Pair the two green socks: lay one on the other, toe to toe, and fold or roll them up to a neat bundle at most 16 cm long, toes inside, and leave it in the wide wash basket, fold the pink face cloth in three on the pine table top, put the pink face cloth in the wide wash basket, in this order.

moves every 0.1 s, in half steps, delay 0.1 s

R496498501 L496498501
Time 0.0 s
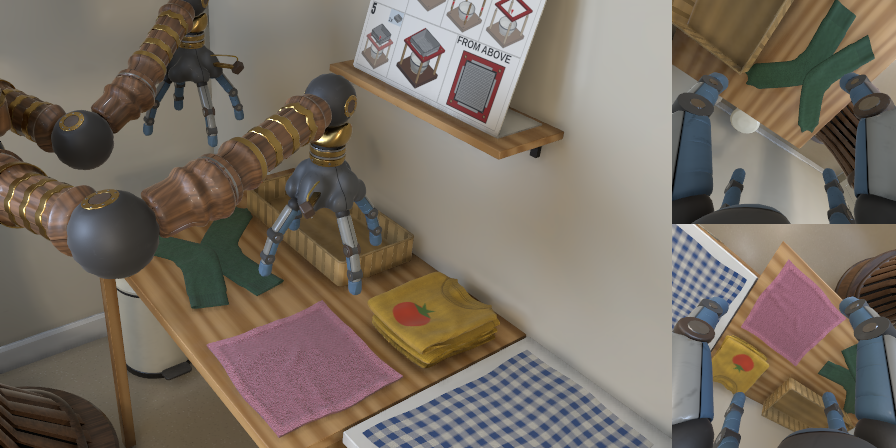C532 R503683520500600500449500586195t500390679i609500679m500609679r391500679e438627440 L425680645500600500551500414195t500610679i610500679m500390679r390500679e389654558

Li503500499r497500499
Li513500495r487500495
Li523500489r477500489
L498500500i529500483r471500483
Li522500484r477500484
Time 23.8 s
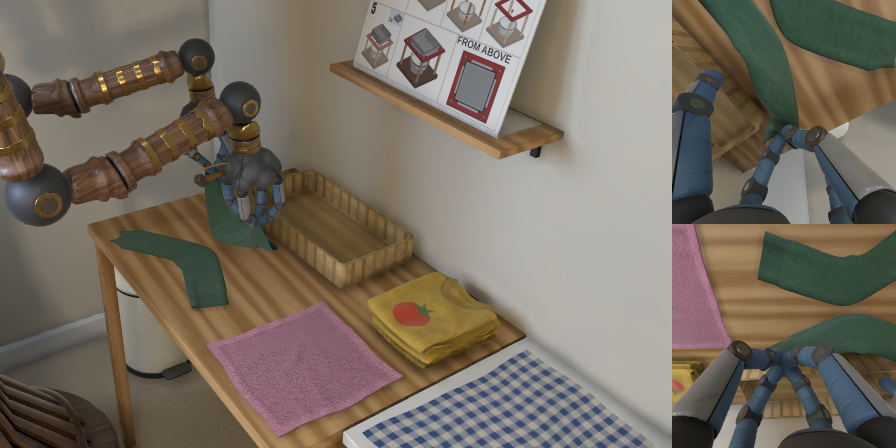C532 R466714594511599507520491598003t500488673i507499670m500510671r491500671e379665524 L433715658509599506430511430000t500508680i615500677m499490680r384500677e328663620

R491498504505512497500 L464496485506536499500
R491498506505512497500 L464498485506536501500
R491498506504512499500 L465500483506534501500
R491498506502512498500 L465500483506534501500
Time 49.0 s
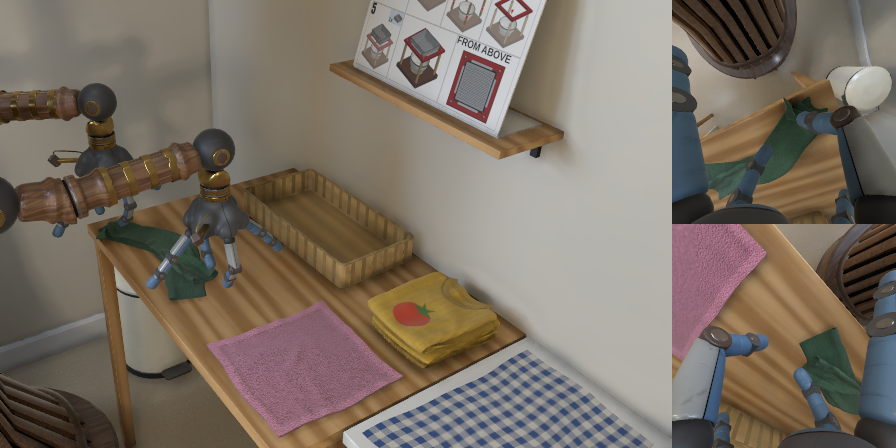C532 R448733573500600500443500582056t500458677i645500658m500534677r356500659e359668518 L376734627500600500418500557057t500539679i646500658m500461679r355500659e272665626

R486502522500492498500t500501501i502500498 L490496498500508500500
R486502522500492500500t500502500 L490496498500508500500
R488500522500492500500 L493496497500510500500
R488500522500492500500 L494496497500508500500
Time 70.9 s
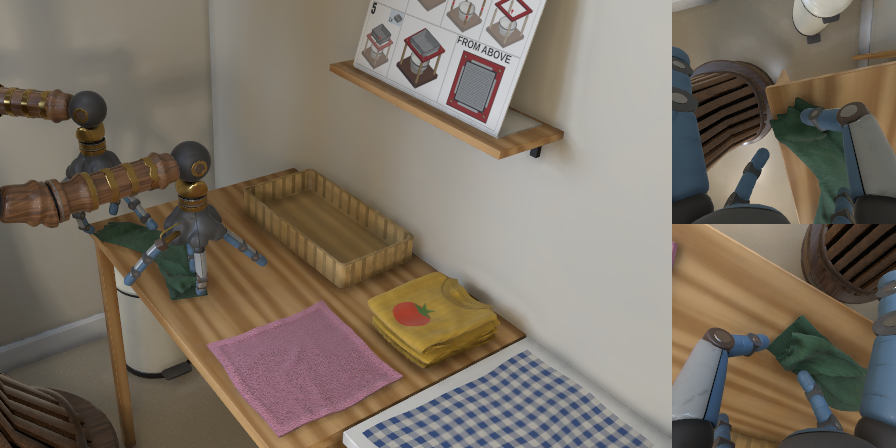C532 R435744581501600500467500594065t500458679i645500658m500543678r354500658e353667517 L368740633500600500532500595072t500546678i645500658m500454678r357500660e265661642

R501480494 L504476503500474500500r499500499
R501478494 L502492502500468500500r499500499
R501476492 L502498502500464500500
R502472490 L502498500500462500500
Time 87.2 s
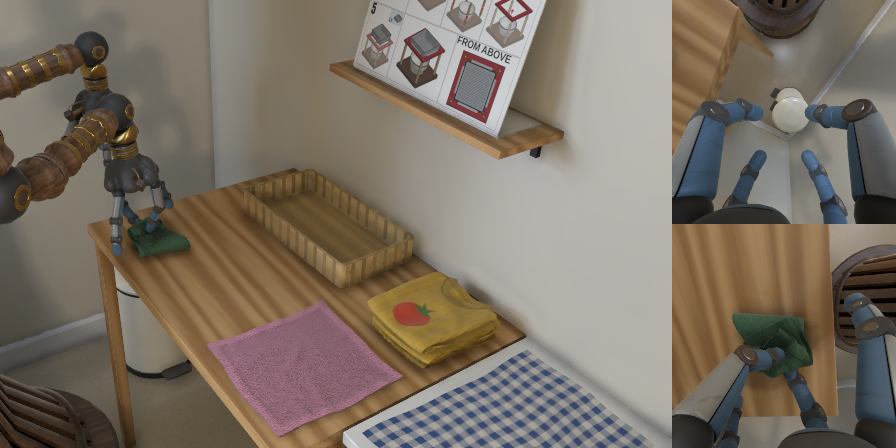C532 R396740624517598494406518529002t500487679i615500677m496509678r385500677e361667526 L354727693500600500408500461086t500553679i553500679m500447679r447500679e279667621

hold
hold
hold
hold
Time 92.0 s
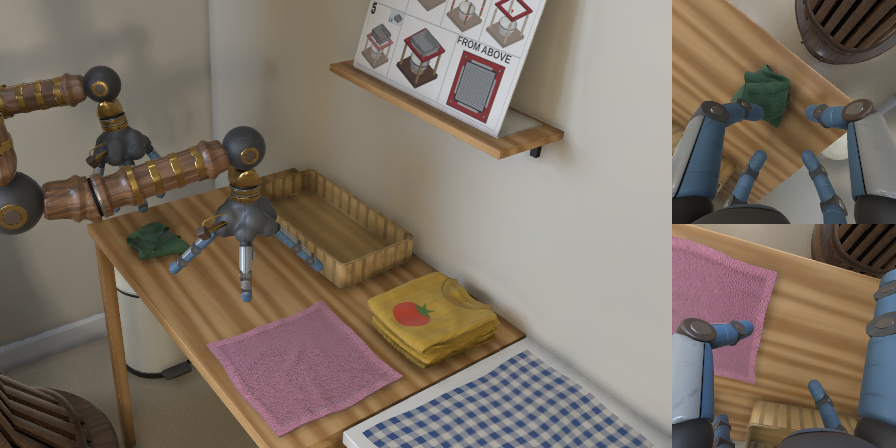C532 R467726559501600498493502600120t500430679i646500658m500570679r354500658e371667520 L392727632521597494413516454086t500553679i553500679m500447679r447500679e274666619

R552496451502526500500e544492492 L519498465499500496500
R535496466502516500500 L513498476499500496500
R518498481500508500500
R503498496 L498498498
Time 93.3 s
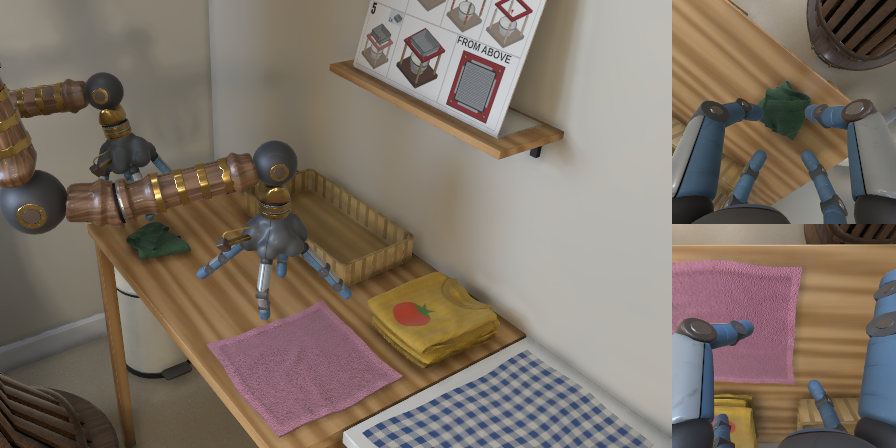C532 R479726548500600500514500599120t500430679i646500658m500570679r354500658e380665519 L397727624524597493414518453086t500553679i553500679m500447679r447500679e276666618

Rt500498500i498500501m500502500r502500501
Rt500488503i490500508m500512503r510500508
Rt500474503i478500515m500526503r522500515
Rt500469501i477500514m500533500r530500518
Rt500477498i483500508m500527497r526500513
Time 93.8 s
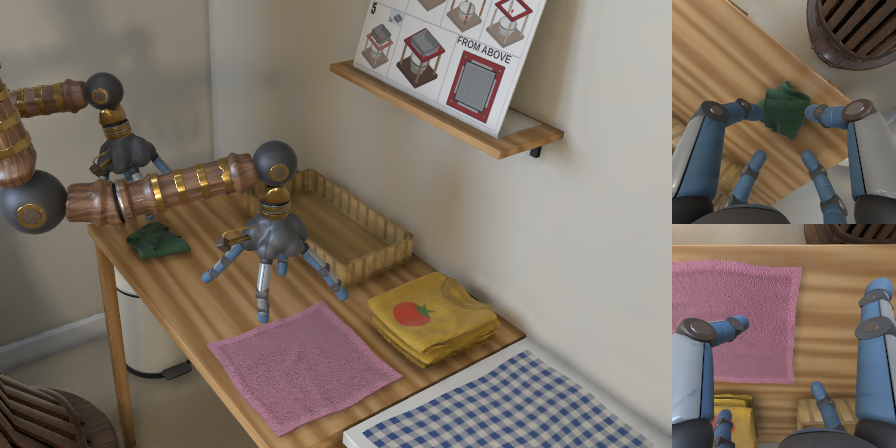C532 R479726548500600500514500599147t500416682i631500669m500583682r364500666e380665519 L397727624524597493414518453086t500553679i553500679m500447679r447500679e276666618

Rt500485497i493500502
Rt500491497i494500500
hold
Rt500500499
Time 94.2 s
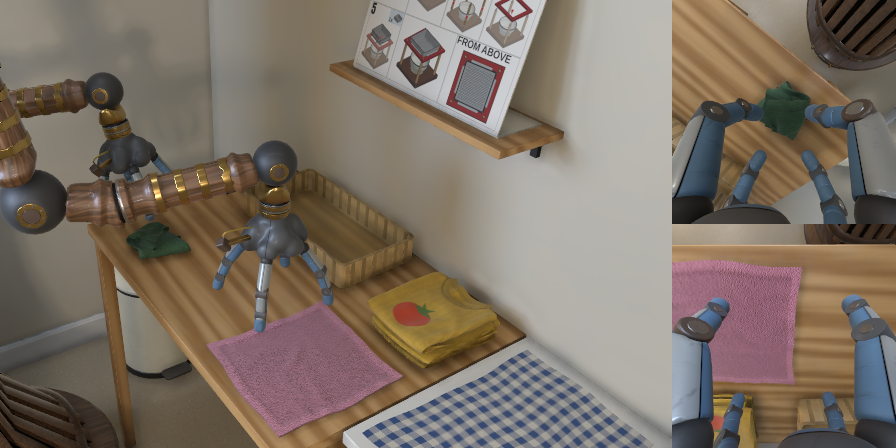C532 R479726548500600500514500599195t500390679i612500679m500609679r390500678e380665519 L397727624524597493414518453086t500553679i553500679m500447679r447500679e276666618

Rt500510501i494500500m500495500r507500501 L498514500500502500500t500496500i495500500m500504500r505500500
Rt500514501i489500500m500489500r512500501 L498538498498506500500
Rt500512500i489500500m500489500r512500500 L496560497498510500500t500496500m500504500r505500500
Rt500507499i489500499m500489499r510500499 L496570497500512498500t500496500i495500500m500504500r505500500
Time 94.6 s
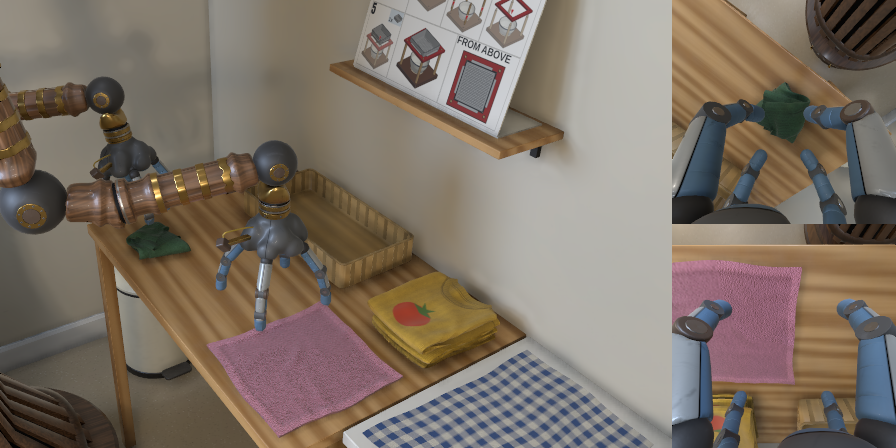C532 R479726548500600500514500599185t500398679i603500679m500603679r397500679e380665519 L397731624524597492413518455081t500550679i549500679m500450679r450500679e276666618

Rt500505500i489500500m500489500r510500500 L496566497500510498500t500496500m500504500r505500500
Rt500504500i489500500m500489500r511500500 L496554499500506500500t500496500i495500500m500504500r505500500
Rt500506500i488500500m500488500r512500500 L498536500500504500500t500496500i495500500m500504500r505500500
Rt500507500i488500500m500489500r511500500 L498520500t500496500m500504500r505500500
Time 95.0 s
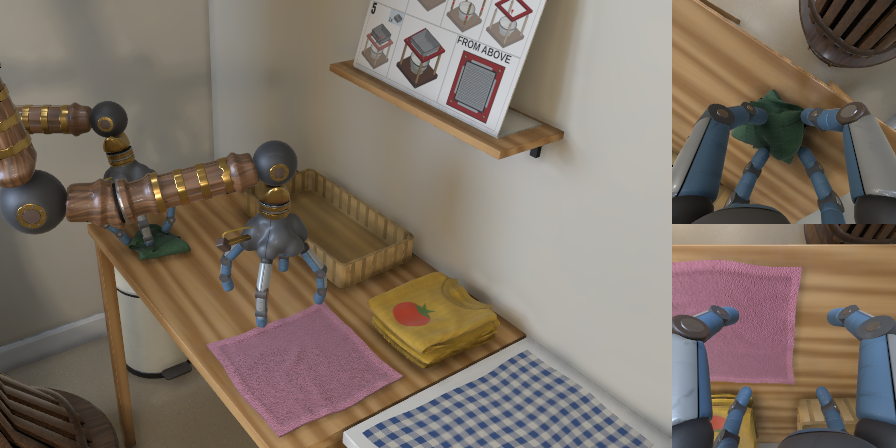C532 R479726548500600500514500599162t500407679i589500679m500589679r411500679e380665519 L397745623523597490410518461071t500545679i545500679m500454678r456500679e277666619

Rt500508500i488500500m500489500r512500500 L498510500t500496500i496500500m500504500r505500500
Rt500508500i488500500m500488500r512500500 L500508498t500497500i495500500m500504500r505500500
Rt500509500i488500500m500488500r512500500 L502508498t500497501m500505500r505500500
Rt500509500i488500500m500488500r512500500 L502508498t500497501i495500500m500505500r504500500
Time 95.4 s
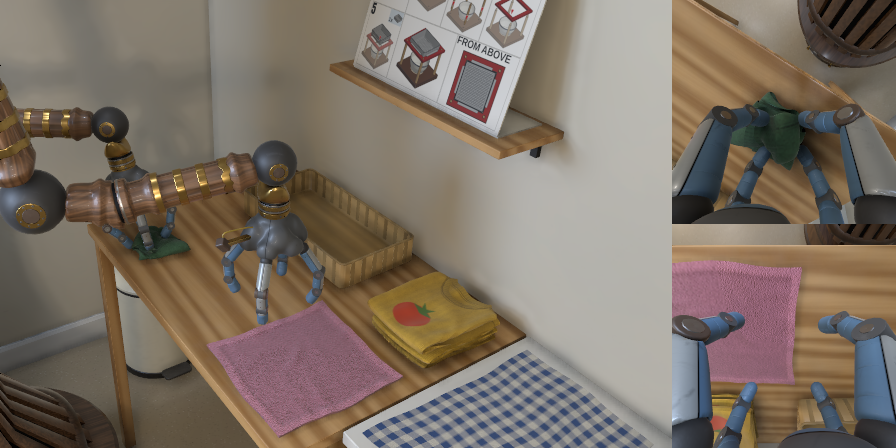C532 R479726548500600500514500599138t500417679i574500679m500575679r425500679e380665519 L397747623523597489409518462063t500540678i541500679m500457679r462500679e278666619

Rt500509500i488500500m500488500r512500500 L502508498t500497501i495500500m500505500r504500500
Rt500509500i488500500m500488500r512500500 L502508498t500496501i494500500m500506500r505500500
Rt500511500i488500500m500488500r512500500 L503508496t500496501i494500500m500506500r505500500
Rt500512500i488500500m500488500r512500500 L503510496t500496500i499499499m501506499r505500500
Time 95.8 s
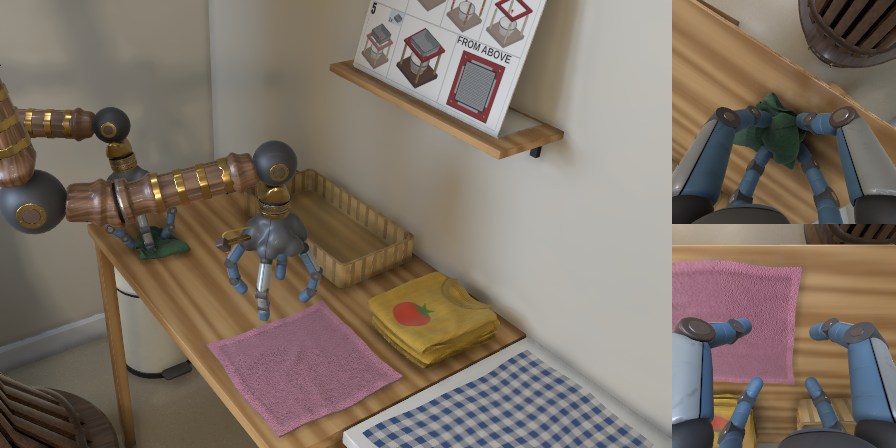C532 R479726548500600500514500599112t500429679i560500679m500560679r440500679e380665519 L398747623523597489409518462055t500536679i538501679m499460679r467500679e278666619

Rt500512500i488500500m500488500r512500500 L503510496t500495500m501507499r506500500
Rt500512500i495500500m500494500r505500500 L504510499t500495500m501502499r506500499
Rt500512500i495500500m500495500r505500500 L505510497t500495500i500499500r506500499
Ri499500500m500499500r501500500 L503510496t500495500i501499500r506500499
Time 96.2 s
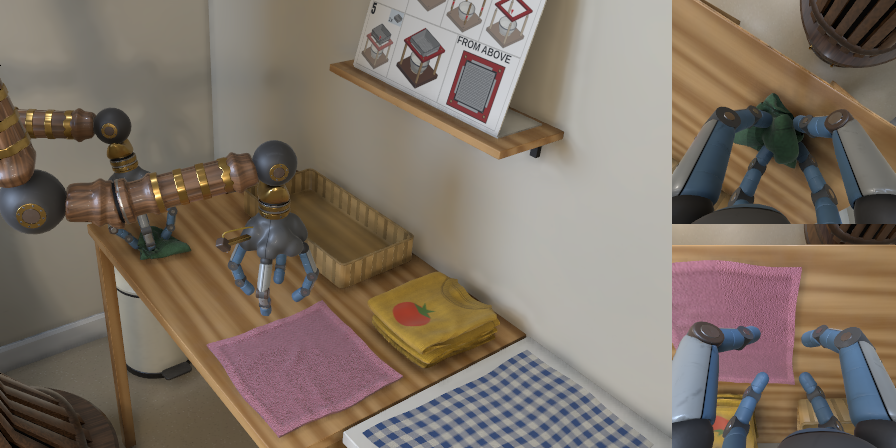C532 R479726548500600500514500599083t500444679i547500679m500547679r453500679e380665519 L399747622524597489409518462047t500530679i537501678m499463679r472500679e279667619

Rt500507498i486500496m500486496r514500496 L503510496t500496500
Rt500502500i499500500m500499500r501500500 L505510497t500496500i501499501m501500500r505499500
Rt500504499i496500499m500495499r505500499 L505510495t500496500i502499501r505499500
Rt500513496i486500494m500486494r514500494 Lt500496500r506499500
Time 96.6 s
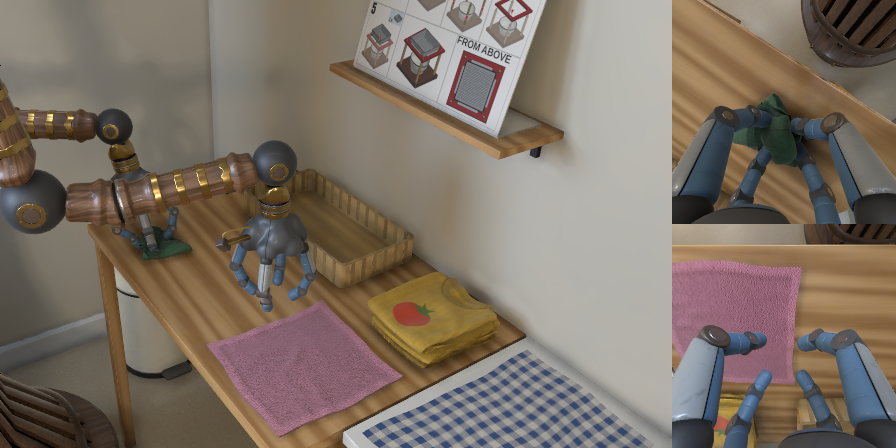C532 R479726548500600500514500599066t500454678i539500677m500539677r461500677e380665519 L400748622524596489409518462042t500525679i538501678m499463678r476501679e280667619

Rt500499500i502500500m500503500r498500500 L503510496t500495500m501499500r506500499
Rt500498502i508500503m500508503r492500503 L505510497t500495500r507500499
Rt500495503m500511504r489500504 L505510497t500495500r507500499
L503510496t500495500m500499501
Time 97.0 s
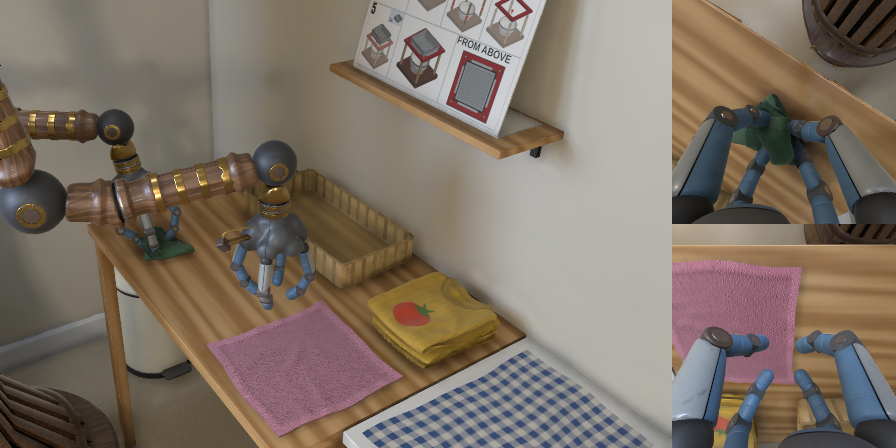C532 R479726548500600500514500599063t500456678i539500677m500539677r461500677e380665519 L401748621524596489409519462039t500520679i540500678m500462678r481500680e281667619

Rm500502500 L503510496t500499500r507500499
Rr499500500 Lt500493496i491500497m500509497r512501494
Lt500481488i473500488m500527488r529501481
Lt500471480i460500478m500540477r541501467
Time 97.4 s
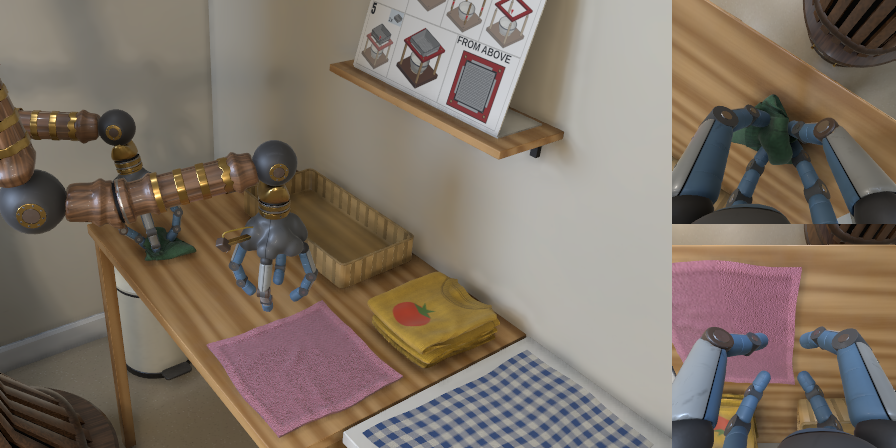C532 R479726548500600500514500599069t500456679i544500679m500544679r456500679e380665519 L402748621524596489409518462036t500518679i539500678m500462678r484499680e282667619

L496508499t500471480i460500477m500539477r542503465
Lt500474481i468500480
L498498500501500504500i470500482m499532480
L505482497502500509500
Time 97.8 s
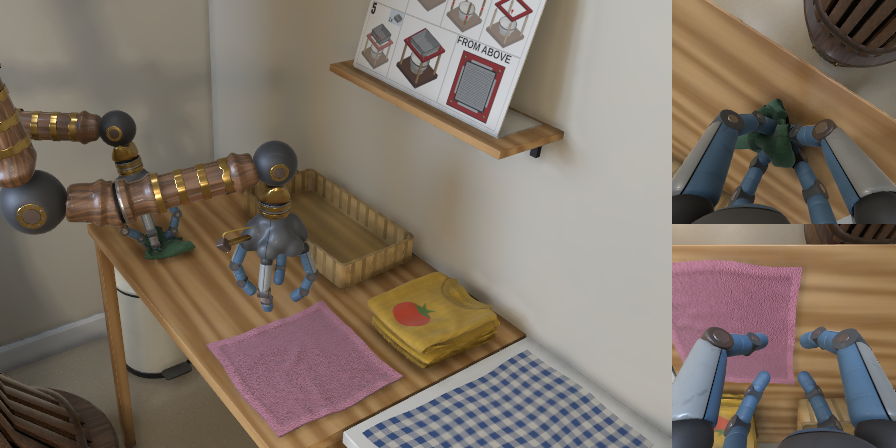C532 R479726548500600500514500599069t500456679i544500679m500544679r456500679e380665519 L402748621524596489409519462020t500512676i526500673m501472674r488495677e282667619

L513460494506500513500
L522438490509500518500
L525426488510500522500
R498498500 L527424487510500522500
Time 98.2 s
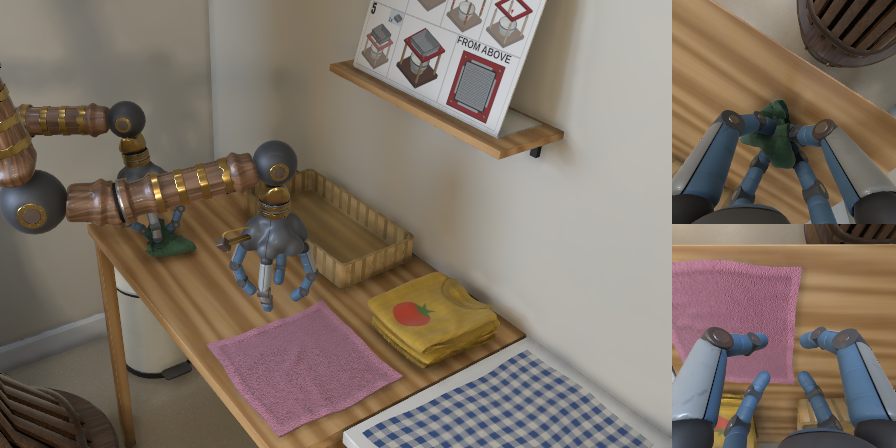C532 R479726548500600500514500599069t500456679i544500679m500544679r456500679e380665519 L404740620516598493408512462019t500512676i525500673m501473674r488495677e289668619

L522432490508500520500
L518446493505500515500
L509466496504500509500
L502484498t500476483i474500484m499528483r538504469
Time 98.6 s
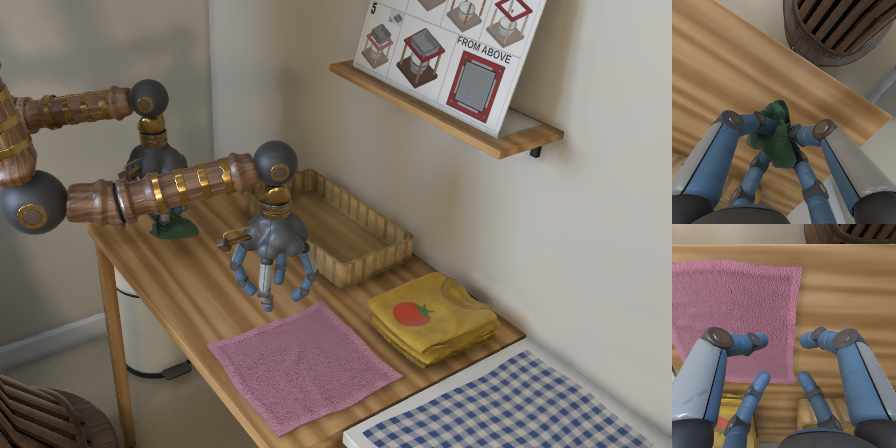C532 R480726548500600500514500599069t500456679i544500679m500544679r456500679e380665519 L409727618502600499407502463019t500512676i525500673m501474674r488496677e304667618

L498496500500500502500t500481488i481500490m499521489r532504477
Lt500487493i489500495m499514494r524504485
Lt500489494i493500497m499510496r520504488
Li491500496r521504487
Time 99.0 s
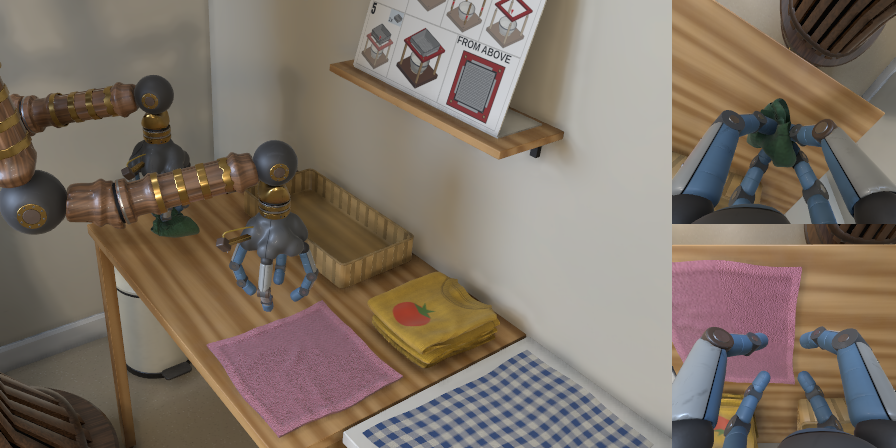C532 R479726548500600500514500599069t500456679i544500679m500544679r456500679e380665519 L410725618500600500407500463020t500513677i526500674m501473675r487496678e306667618

Lr522504487
Lt500487493m499512495
L496500501
hold
Li489499495r523504486
hold
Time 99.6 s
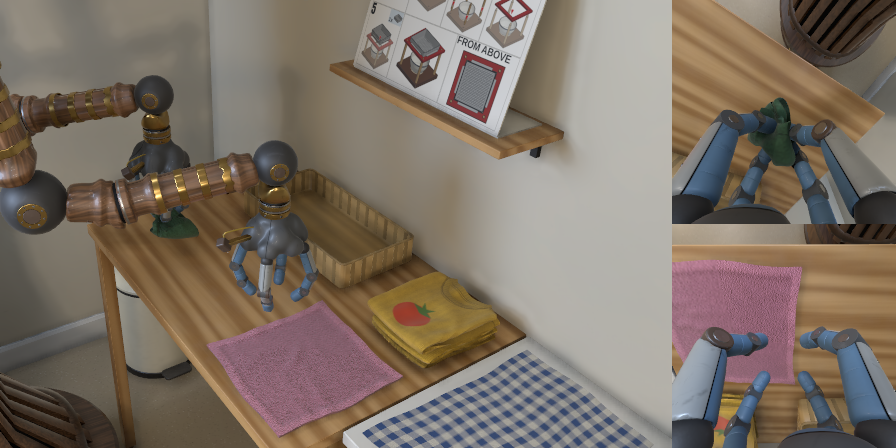C532 R479726548500600500514500599069t500456679i544500679m500544679r456500679e380665519 L410725618500600500407500463021t500513678i527500675m501472676r487496679e306667618

hold
Li489500495m499513494
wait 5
L502486511503500496500
L506474523505500493500
L511460541510500488500
L513450551513500484500
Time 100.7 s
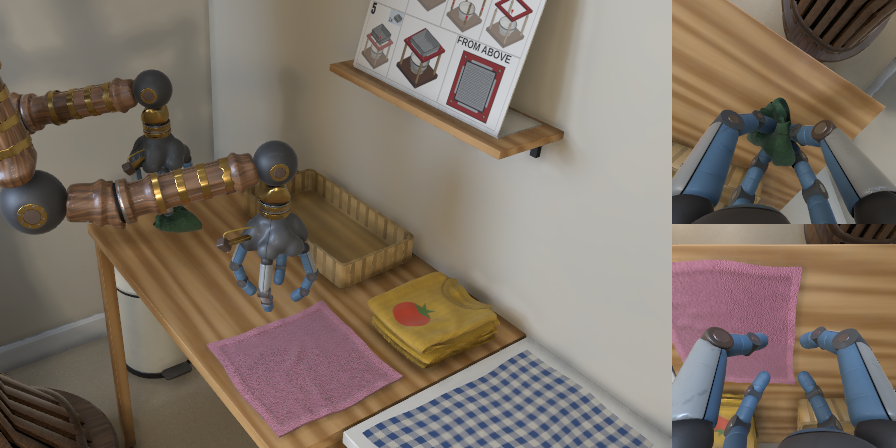C532 R480726548500600500514500599069t500456679i544500679m500544679r456500679e380665519 L411721621503600503407504463021t500513678i527500675m501472676r487496679e305667618

L514444554514500482500
L515448552514500482500t500484490i484500492m499517491r527504482
L513458541513500486500t500481488i480500490m499522489r531504479
L507472528508500491500t500478486i477500487m499525486r535504475
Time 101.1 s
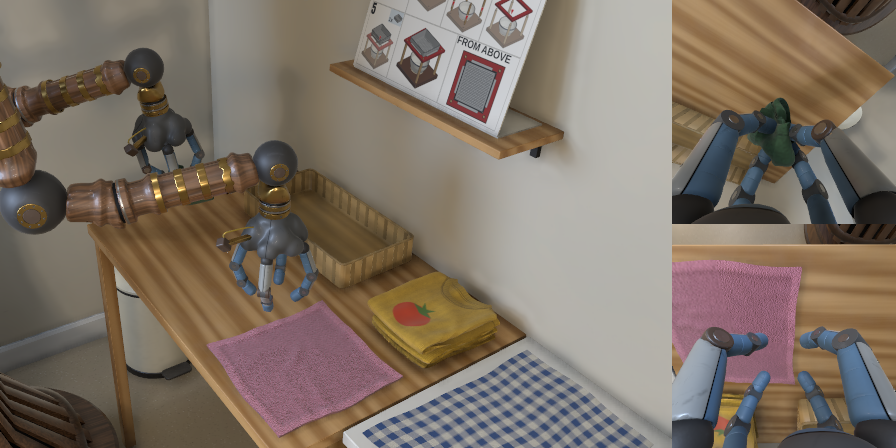C532 R479726548500600500514500599069t500456679i544500679m500544679r456500679e380665519 L414711632515598511408518464021t500513678i527500675m501472676r487496679e303667618

L503486515505500497500t500476483i473500484m499529482r538505470
Lt500473481i470500481m499533479r542505466
L498498500t500478486i477500487m499526485r536505474
L496498499500500498500t500484490i485500492m499518491r529505481
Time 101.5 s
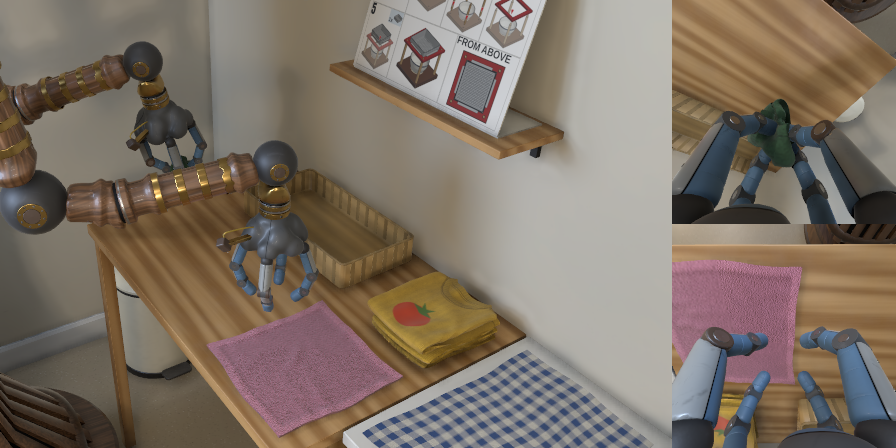C532 R480726548500600500514500599069t500456679i544500679m500544679r456500679e380665519 L416707636518597515409522465019t500512677i525500674m501473675r488495679e303667619

Lt500488493i491500496m499512494r523505486
Lt500487493i490500495m499513494
hold
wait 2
Li488500494 B501498500
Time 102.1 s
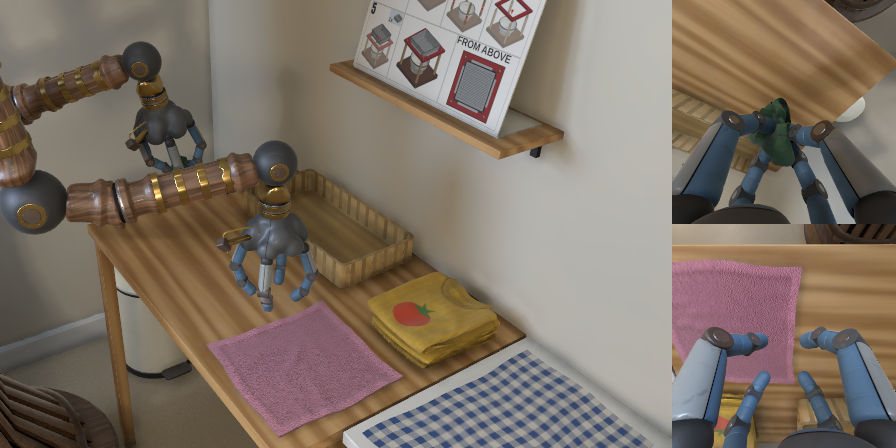C532 R479726548500600500514500599069t500456679i544500679m500544679r456500679e380665519 L416707636519597515409523465021t500512678i527500675m501472676r487495679e302667618

Lt500486492 B501496500
B502495500
B502494500
B503492500
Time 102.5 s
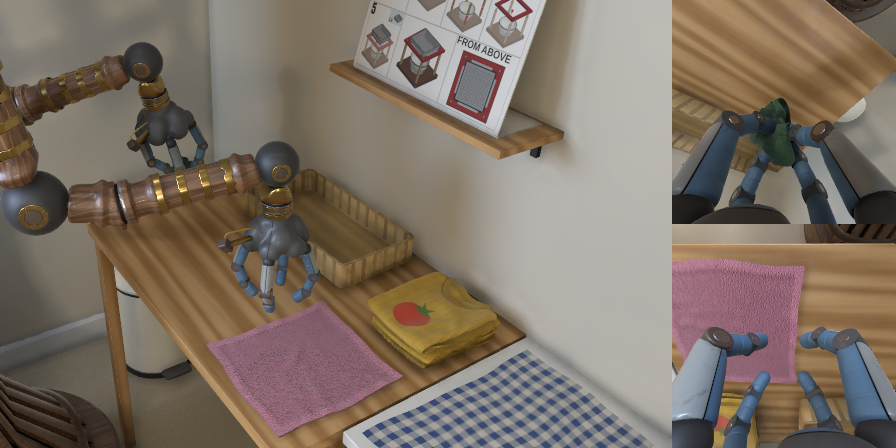C532 R481726547500600500514500599069t500456679i544500679m500544679r456500679e381665518 L417707634519597515409523465021t500512678i527500675m501472676r487495679e303667618

B503491500
B503491500
B503491500
B504490500
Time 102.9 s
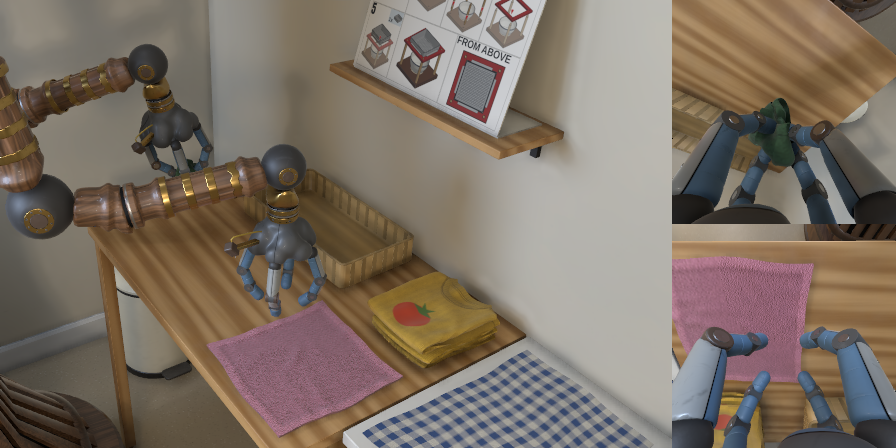C532 R484726544500600500514500599069t500456679i544500679m500544679r456500679e384665515 L420707632519597515409523465021t500512678i527500675m501472676r487495679e306667615

B504490500
B503491500
B503492500
B503493500
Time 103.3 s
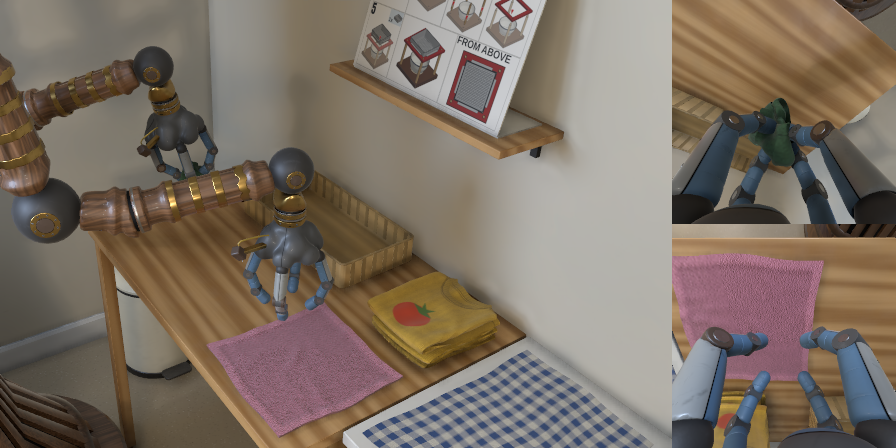C532 R487726541500600500514500599069t500456679i544500679m500544679r456500679e387665512 L424707629519597515409523465021t500512678i527500675m501472676r487495679e310667612

B502494500
B502495500
B502496500
B501497500
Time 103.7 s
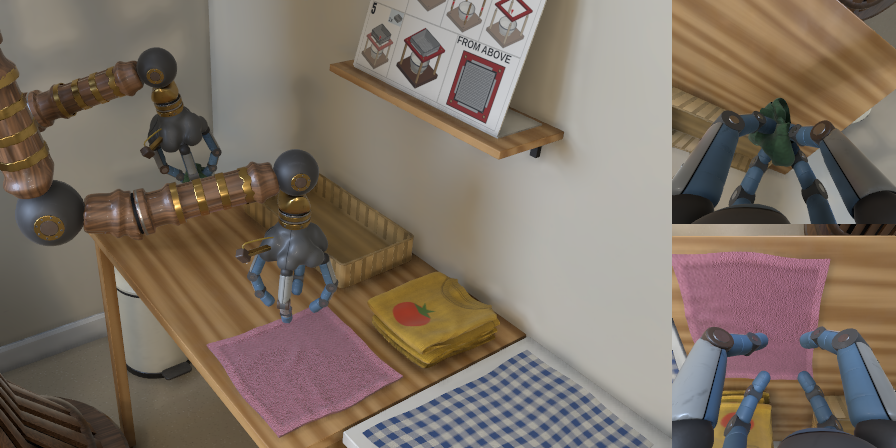C532 R489726540500600500514500599069t500456679i544500679m500544679r456500679e390665511 L426707627519597515409523465021t500512678i527500675m501472676r487495679e312667610

hold
B500499500
B501498500
B501496500
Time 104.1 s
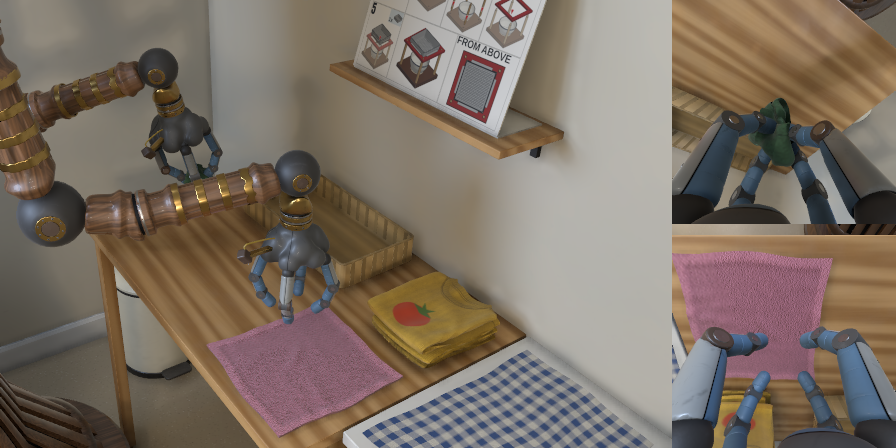C532 R490726539500600500514500599069t500456679i544500679m500544679r456500679e390665510 L426707627519597515409523465021t500512678i527500675m501472676r487495679e313667610

B502495500
B502493500
B503492500
B503491500
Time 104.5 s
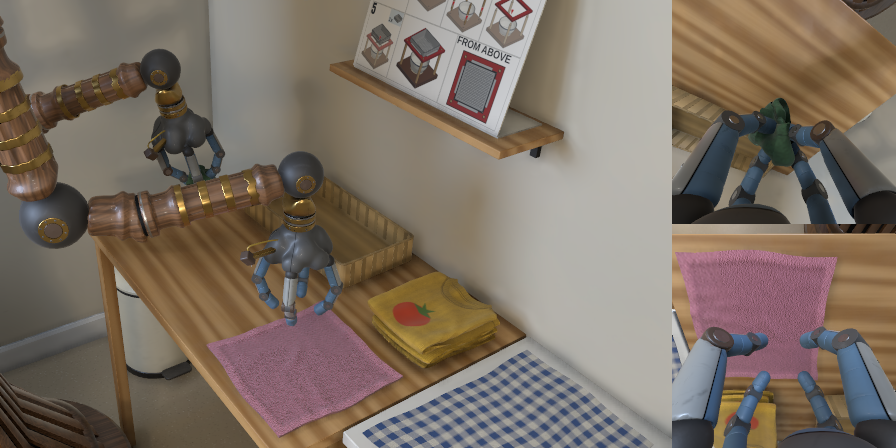C532 R492726538500600500514500599069t500456679i544500679m500544679r456500679e392665509 L428707625519597515409523465021t500512678i527500675m501472676r487495679e315667608

L498498500 B504491500
B503491500
B503491500
B503491500
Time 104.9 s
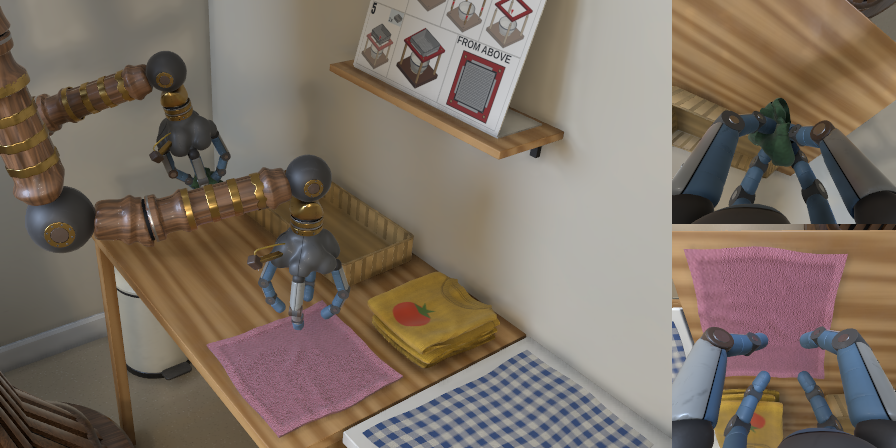C532 R495726535500600500514500599069t500456679i544500679m500544679r456500679e395665506 L432707622519597515409523465021t500512678i527500675m501472676r487495679e318667606

B504491500
B503491500
B503492500
B502494500
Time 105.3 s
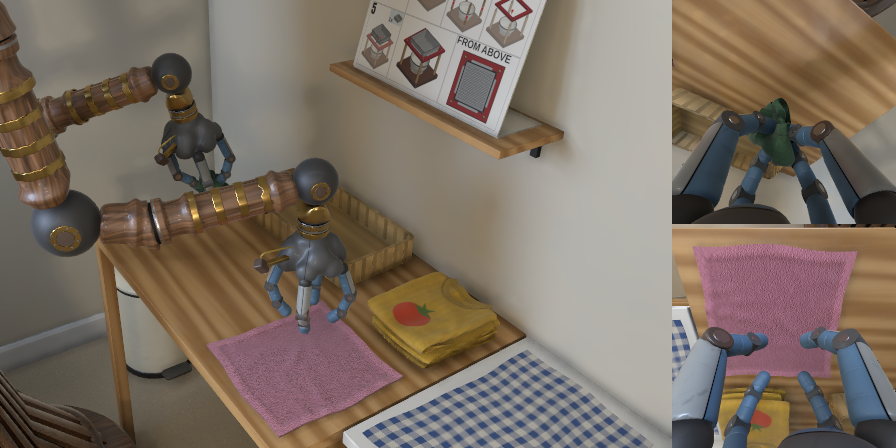C532 R499726532500600500514500599069t500456679i544500679m500544679r456500679e399665503 L435707620519597515409523465021t500512678i527500675m501472676r487495679e321667603

B502495500
hold
B501498500
hold
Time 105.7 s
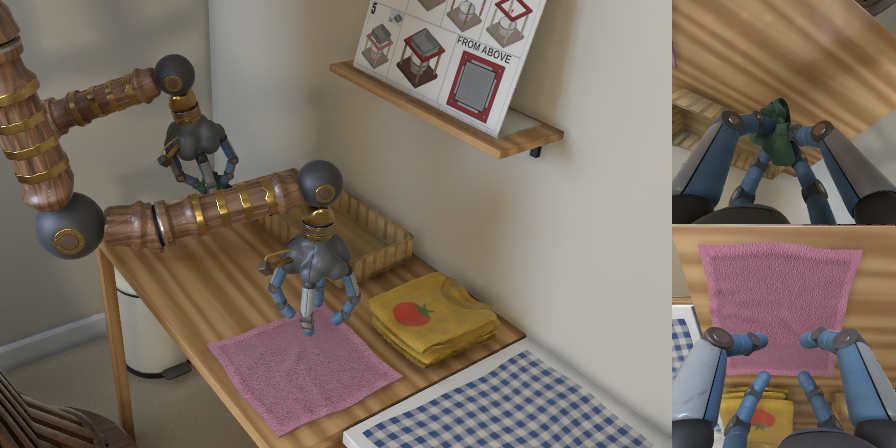C532 R500726531500600500514500599069t500456679i544500679m500544679r456500679e400665502 L437707619519597515409523465021t500512678i527500675m501472676r487495679e323667602

hold
B500498500
B501496500
B502495500
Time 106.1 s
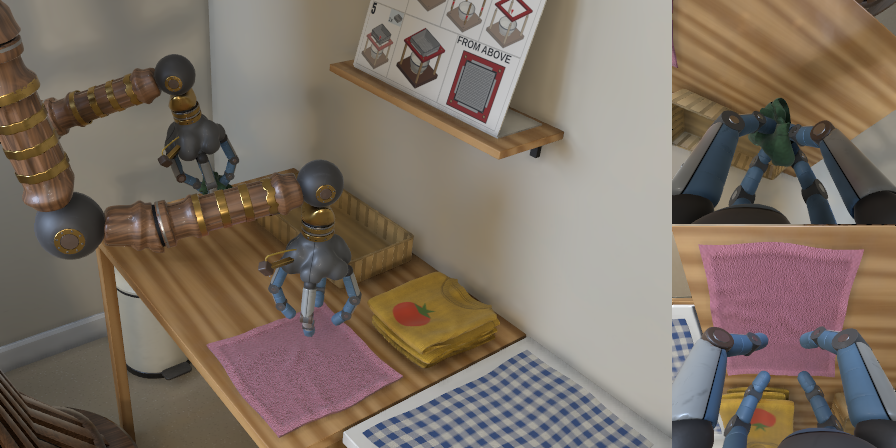C532 R500726531500600500514500599069t500456679i544500679m500544679r456500679e401665501 L437707618519597515409523465021t500512678i527500675m501472676r487495679e323667601

B502495500
B502494500
B503493500
B503492500
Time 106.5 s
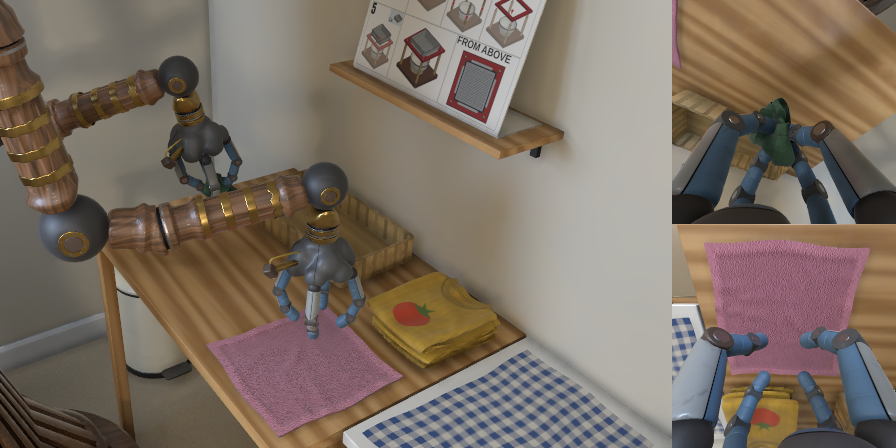C532 R503726529500600500514500599069t500456679i544500679m500544679r456500679e403665500 L439707616519597515409523465021t500512678i527500675m501472676r487495679e325667600

B503491500
B503490500
B504490500
B504490500
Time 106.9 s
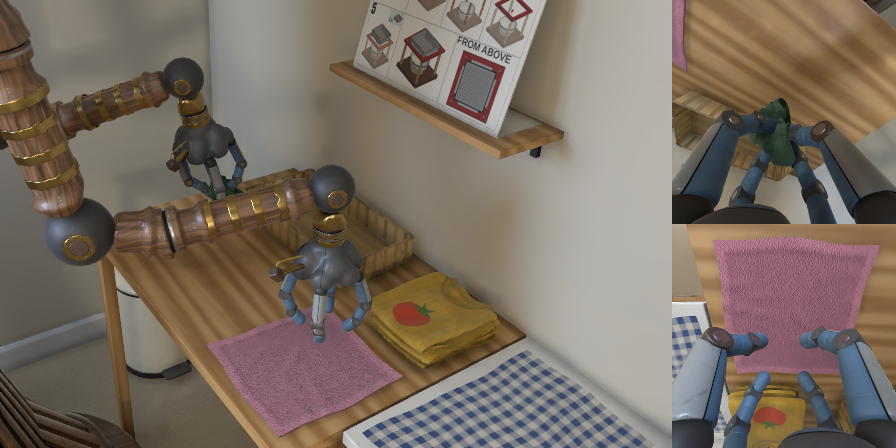C532 R506726526500600500514500599069t500456679i544500679m500544679r456500679e406665497 L442707614519597515409523465021t500512678i527500675m501472676r487495679e328667597

B503490500
B503491500
B503491500
B503491500
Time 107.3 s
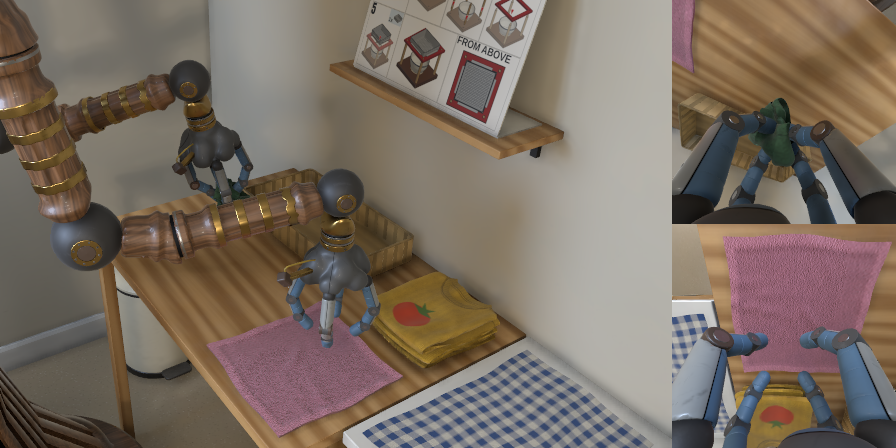C532 R509726523500600500514500599069t500456679i544500679m500544679r456500679e409665494 L446707611519597515409523465021t500512678i527500675m501472676r487495679e332667594

B503491500
B503492500
B503493500
B503494500
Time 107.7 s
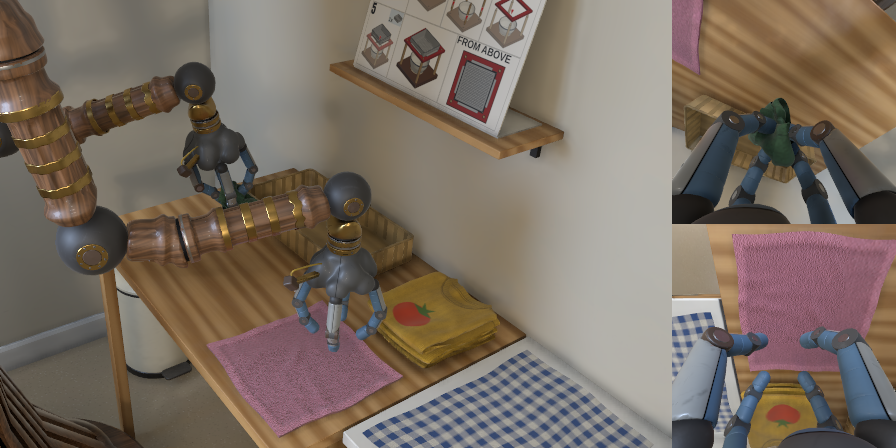C532 R512726521500600500514500599069t500456679i544500679m500544679r456500679e412665492 L449707608519597515409523465021t500512678i527500675m501472676r487495679e335667592

B502495500
B501496500
B501497500
hold
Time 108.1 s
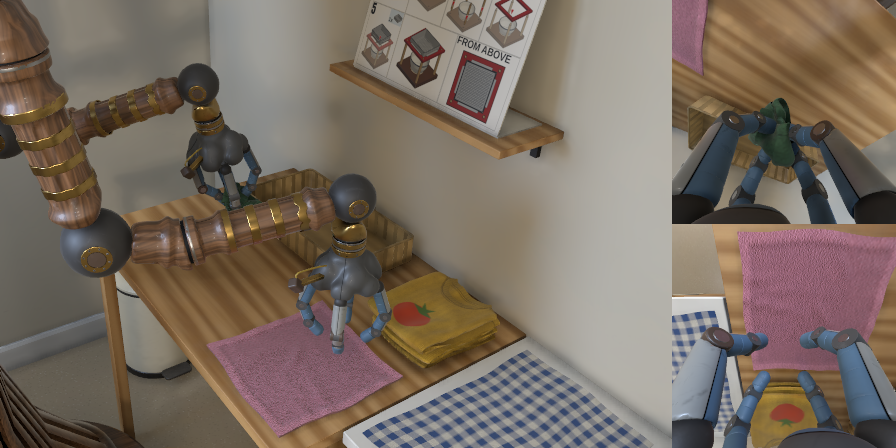C532 R514726519500600500514500599069t500456679i544500679m500544679r456500679e414665490 L451707607519597515409523465021t500512678i527500675m501472676r487495679e337667590

B500499500
B500499500
B501498500
B501497500
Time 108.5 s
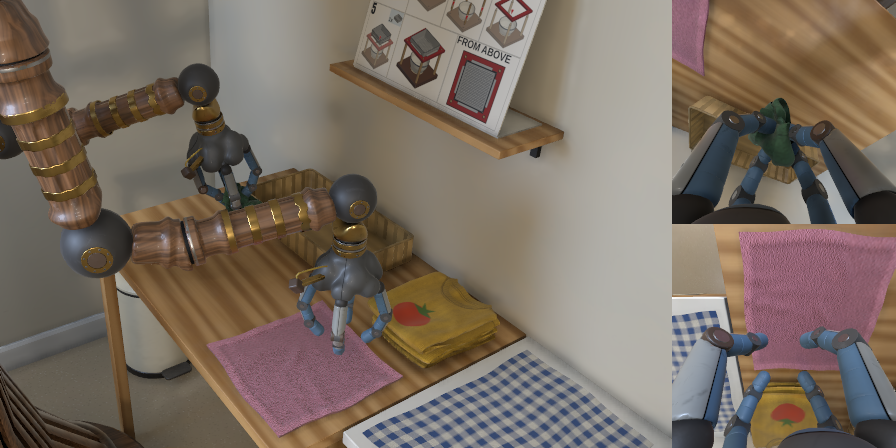C532 R514726519500600500514500599069t500456679i544500679m500544679r456500679e415665490 L451707607519597515409523465021t500512678i527500675m501472676r487495679e337667590

B502496500
B502494500
B502493500
B502493500
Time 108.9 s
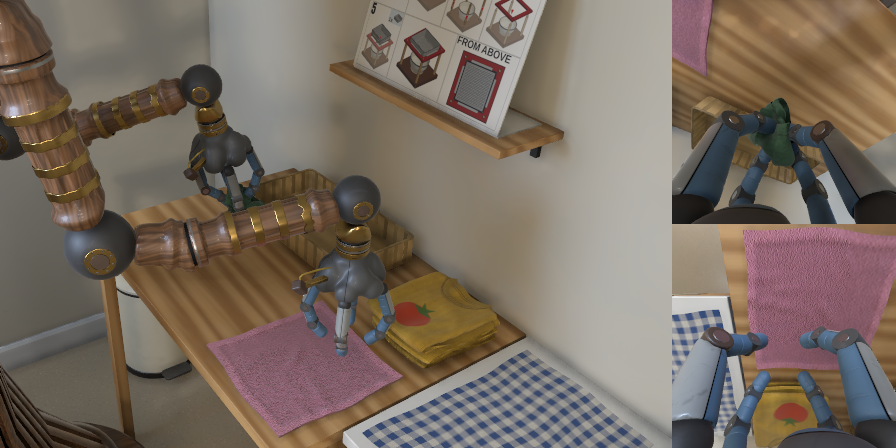C532 R516726518500600500514500599069t500456679i544500679m500544679r456500679e416665489 L453707605519597515409523465021t500512678i527500675m501472676r487495679e339667589

B503492500
B503491500
B503491500
B504491500
